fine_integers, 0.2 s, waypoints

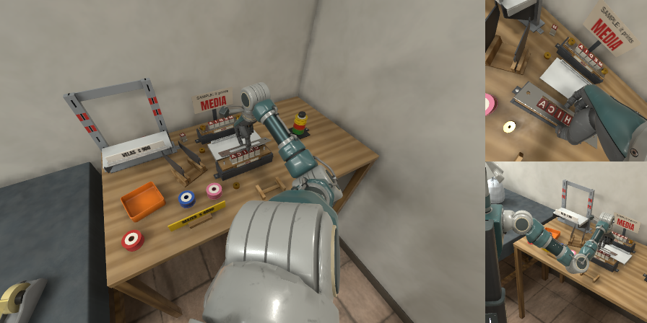R 253 -636 917, -24 25 -94, 68 -65 -34, 24, tips 15 21 124, 16 73 125, 6 45 63, -10 43 56, -22 42 51. Base. Head -72 47. Camera 77 -83 1446, 22 -65 -73, -95 -32 0
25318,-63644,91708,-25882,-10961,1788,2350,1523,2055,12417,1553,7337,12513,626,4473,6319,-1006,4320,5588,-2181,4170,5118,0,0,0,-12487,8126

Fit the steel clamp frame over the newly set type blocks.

25829,-63962,90742,-25963,-11002,1753,804,1714,4496,11734,1838,4849,11815,627,4475,6310,-1018,4348,5561,-2144,4169,5124,-8,2,-1,-12341,8153
